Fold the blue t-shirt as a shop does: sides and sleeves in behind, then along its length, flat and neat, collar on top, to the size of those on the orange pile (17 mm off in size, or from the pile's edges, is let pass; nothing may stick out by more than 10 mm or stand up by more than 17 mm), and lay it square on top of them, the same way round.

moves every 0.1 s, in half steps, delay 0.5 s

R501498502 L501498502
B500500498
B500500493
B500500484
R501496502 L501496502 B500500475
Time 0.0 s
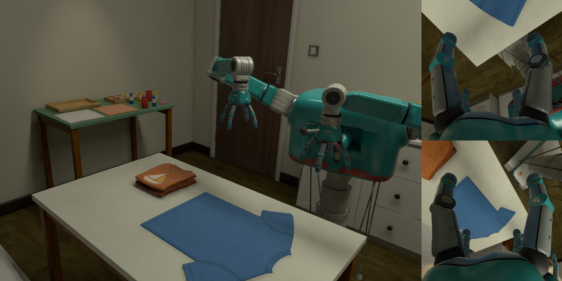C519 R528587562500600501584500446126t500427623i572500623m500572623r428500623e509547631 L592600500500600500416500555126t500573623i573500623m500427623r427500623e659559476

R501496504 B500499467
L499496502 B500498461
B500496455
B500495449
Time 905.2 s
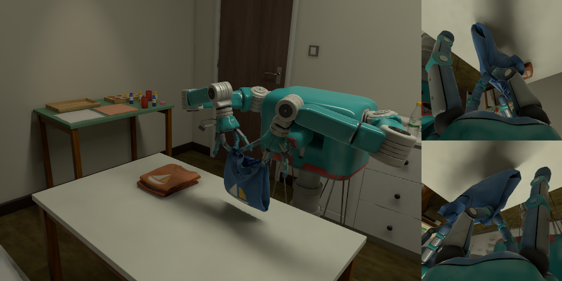C519 R521605530525594476564502576001t500495622i582500619m500510621r425500622e481577607 L544605504476594524451510413000t500503623i576500621m500490622r415500618e621572462

R501484502 L503484503
R501486502 L501486502
R501490502 L501490502
L501494502
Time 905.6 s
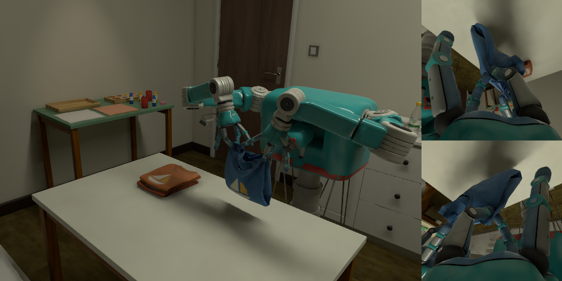C519 R522600531525594475565503576001t500495622i583500619m500510621r425500622e481575607 L545600505476594524451510413000t500503623i576500621m500490622r415500618e621569462

R502496501
hold
hold
hold
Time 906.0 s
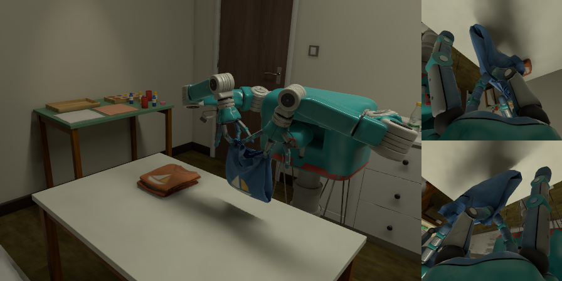C519 R522597531524594476564503576001t500495622i583500619m500510621r425500622e481573606 L546597505476594524452510413000t500503623i576500621m500490622r415500618e621568463

hold
hold
hold
hold
hold
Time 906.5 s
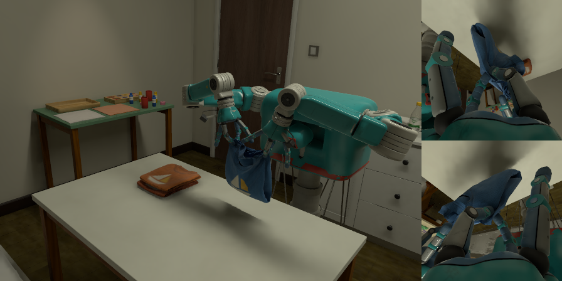C519 R522597531525594476564503576001t500495622i583500619m500510621r425500622e481573606 L546597505476594524452510413000t500503623i576500621m500490622r415500618e621567463

B500500497
B500500491
B500500482
B500499475
R501496504 B500499469
L499496502 B500497463
B500496457
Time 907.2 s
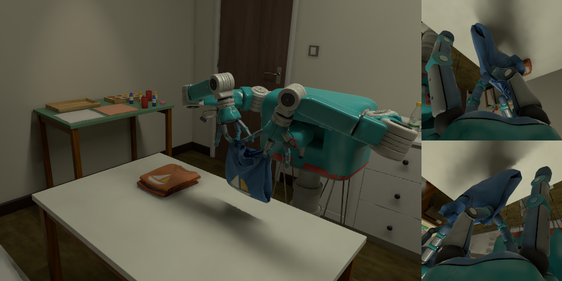C519 R522597531525594476565503576001t500495622i583500619m500510621r425500622e481573606 L545597505476594524451510413000t500503623i576500621m500490622r415500618e621568463

B500495454
B500493449
B500491443
B500489439
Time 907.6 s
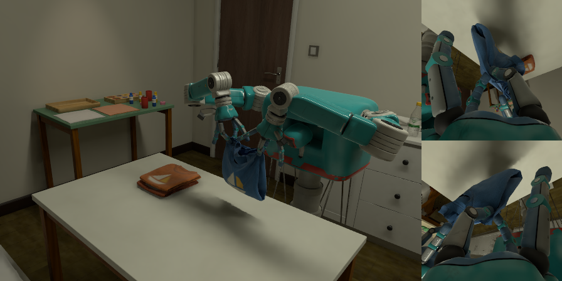C519 R519597537523594474570503572001t500495622i583500619m500510621r425500622e483573615 L541597510478594526446510417000t500503623i576500621m500490622r415500618e613567462

R499498502 L499498502m500529479 B501487434
R501496502 B501485430
B502482428
R502498501 B503479423
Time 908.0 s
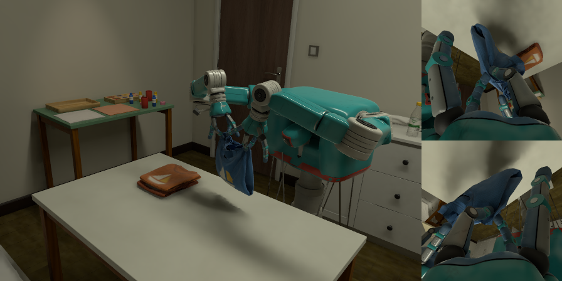C519 R513597550519594471579503561001t500495622i583500619m500510621r425500622e489573632 L530597520482594529434510425000t500503623i576500621m500490622r415500618e595567462

B504477424
L499498502 B504474430
B504471431
B504468431
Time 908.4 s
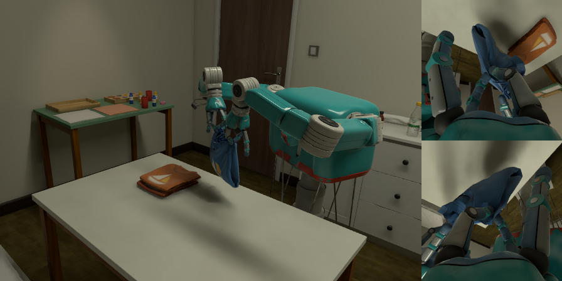C519 R508597569513594468590503544001t500495622i583500619m500510621r425500622e500573654 L519597536488594532421510440000t500503623i576500621m500490622r415500618e571567466

B503465432
B503462437
B503459439
B502456442
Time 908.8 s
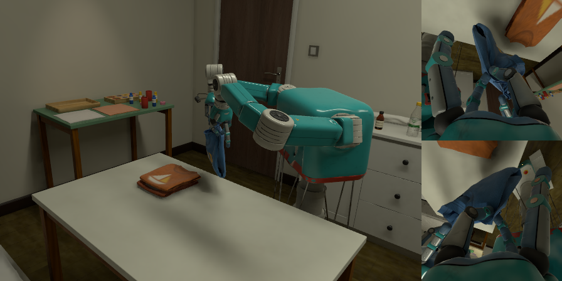C519 R506597591505594466597503523001t500495622i583500619m500510620r425500622e521573678 L509597556496594534409510460000t500503623i576500621m500490622r415500618e540567478

B501453445
B502450449
B501447452
R499498502 B500445456
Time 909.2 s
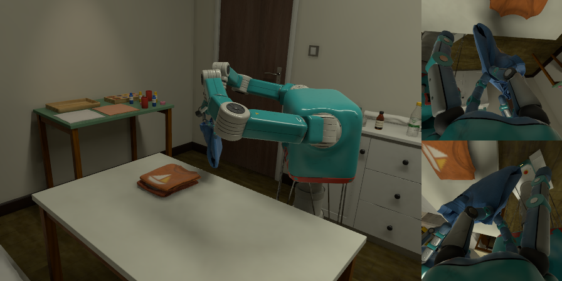C519 R509597618495594466600503493001t500495622i583500619m500509620r425500622e546573696 L502597584505594534401510488000t500503623i576500621m500490622r415500618e513567498

B500442460
B500440467
B500437471
B499435476
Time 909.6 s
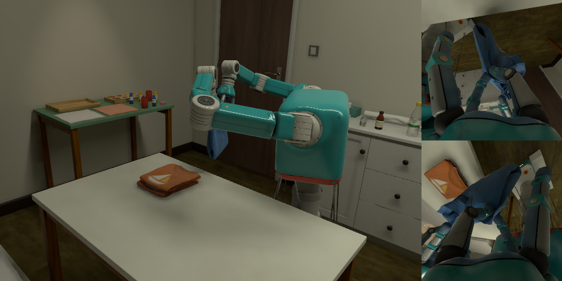C519 R517597639487594468595503470001t500495622i583500619m500509620r425500622e570573707 L502597608513594531401510511000t500503623i576500621m500490622r415500618e492567522

B498433482
B498432488
L502496499 B497430495
R501498498 B496429500
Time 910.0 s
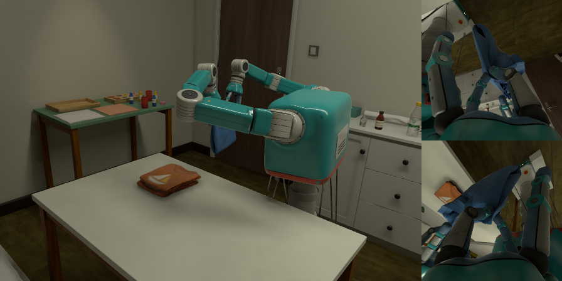C519 R526597655481594471588503453001t500495622i583500619m500509620r425500622e591573711 L506597627519594528405510529000t500503623i576500621m500490622r415500618e479567544

B495429496
B495430483
B498430481
L501500504500500500500 B507429495
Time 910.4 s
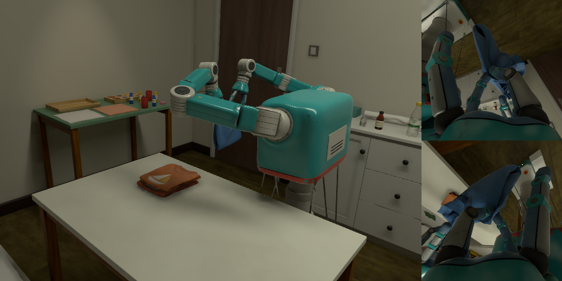C519 R533597665478594473582503442001t500495622i583500619m500509620r425500622e604573712 L509597639522594526409510541000t500503623i576500621m500490622r415500618e473567560

B519428518
B528429522
B536430523
R502498501 B545430523
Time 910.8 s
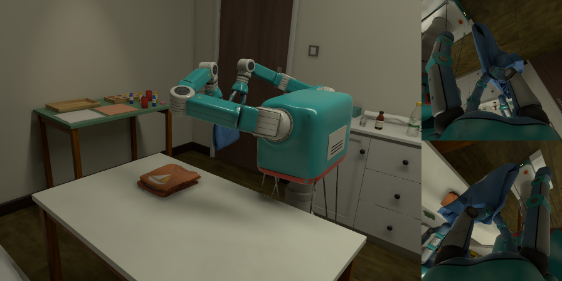C519 R533597664478594474582503442001t500495622i583500619m500509620r425500622e605573712 L509597638522594526409510541000t500503623i576500621m500490622r415500618e473567560

L498498499 B553432523
B560433523
B565434523
B566435523
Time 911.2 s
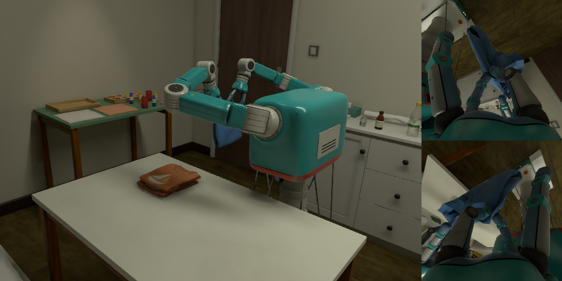C519 R531597673476594475579503438001t500495622i583500619m500509620r425500622e604573717 L505597649523594525411510545000t500503623i576500621m500490622r415500618e465567572

B568436523
R501496498 B567437523
B564438523
B560439523
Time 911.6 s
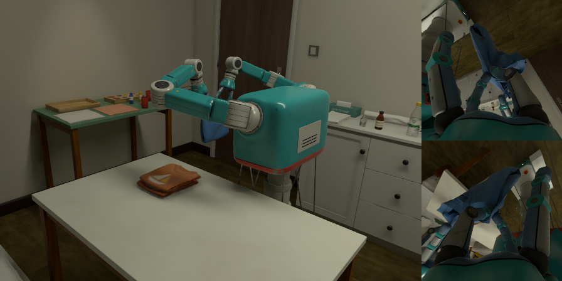C519 R517597686476594475579503438001t500495622i583500619m500509620r425500622e588573732 L492597662523594525411510545000t500503623i576500621m500490622r415500618e449567587

B554440523
B547441523
B537441523
B528442524
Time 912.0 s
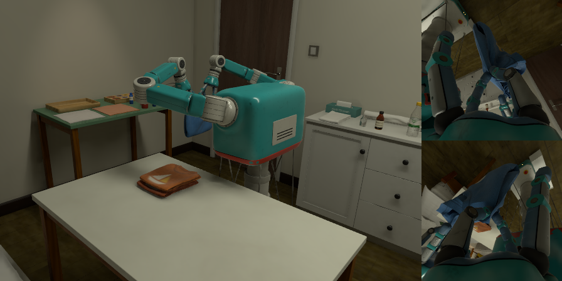C519 R493597709476594475579503438001t500495622i583500619m500509620r425500622e567573752 L468597684523594525411510545000t500503623i576500621m500490622r415500618e428567607

L504496495 B518442524
hold
L503496497 B502442528
B499443519
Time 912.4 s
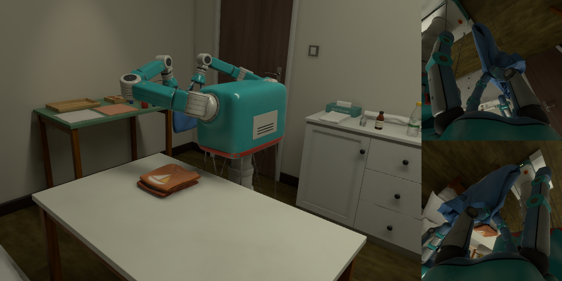C519 R476597725477594474579503438001t500495622i583500619m500509620r425500622e550573768 L451597701524594525412510545000t500503623i576500621m500490622r415500618e411567623

B498446499
B500447507
B500447524
B499446546
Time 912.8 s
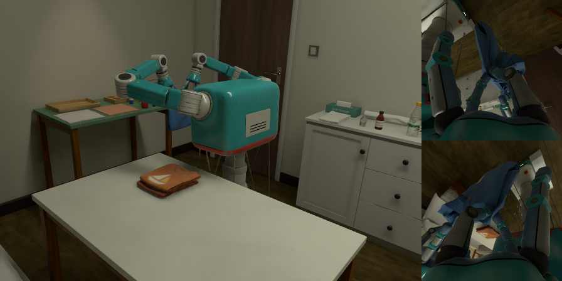C519 R468597729477594474580503440001t500495622i583500619m500509620r425500622e541573774 L444597704523594525410510543000t500503623i576500621m500490622r415500618e406567626

L498496493 B497448548
B496452533
R502498507 B496454539
B496454559
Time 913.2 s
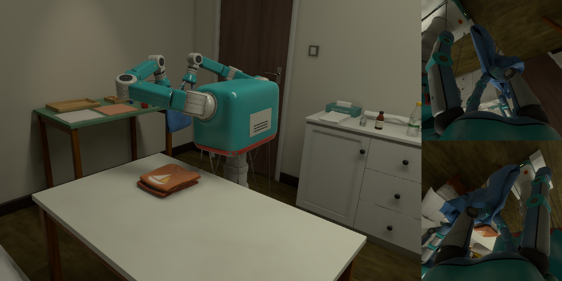C519 R465597726478594473583503444001t500495622i583500619m500509620r425500622e536573774 L442597700522594526408510539000t500503623i576500621m500490622r415500618e407567620

R499496489 B494457562
L501498496 B493460559
B494464557
B494467559
